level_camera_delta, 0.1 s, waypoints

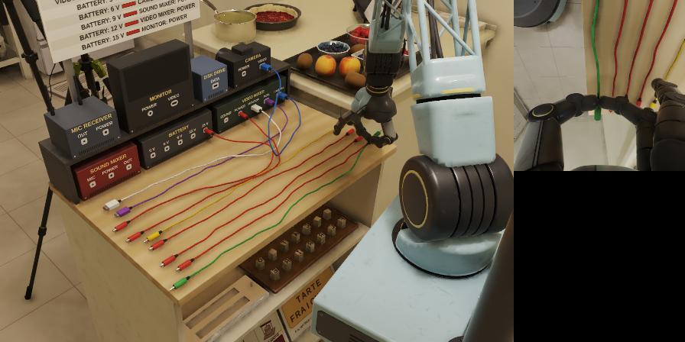R 317 769 1211, 5 98 18, -69 -9 72, 0, tips 0 -13 157, 30 95 176, 0 8 160, -30 95 176. Camera 832, 0 59 81, 100 0 0

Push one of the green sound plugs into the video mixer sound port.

R494468495500500500501t500504498i500499500m500494497r500499500
